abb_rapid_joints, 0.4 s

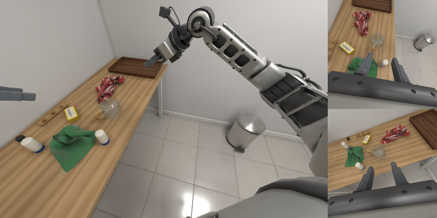R joints 65 40 -47 100 -104 69 -2, 557 -106 365, 49 58 -65, 77 -64 0, 43. L joints 50 77 -35 117 -88 60 -3, 475 273 363, 58 -45 -68, -62 -79 0, 47. Torso joints 484. Base. Camera 116 -24 577, 66 -20 -73, -29 -96 0
T_ROB_R: MoveAbsJ [65.2,40.4,-46.8,99.5,-104.3,68.8,-2.0], vmax, fine, tool0;
T_ROB_R: g_MoveTo 42.6;
T_ROB_L: MoveAbsJ [49.6,77.1,-35.2,116.6,-88.3,60.2,-3.2], vmax, fine, tool0;
T_ROB_L: g_MoveTo 46.6;
Set_torso [483.7];
Set_base [0.0,0.0,0.0];

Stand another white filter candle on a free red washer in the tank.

T_ROB_R: MoveAbsJ [65.2,40.4,-46.8,99.6,-104.4,68.8,-2.0], vmax, fine, tool0;
T_ROB_L: MoveAbsJ [49.6,77.2,-35.2,116.6,-88.3,60.2,-3.3], vmax, fine, tool0;
Set_base [6.2,0.2,0.8];
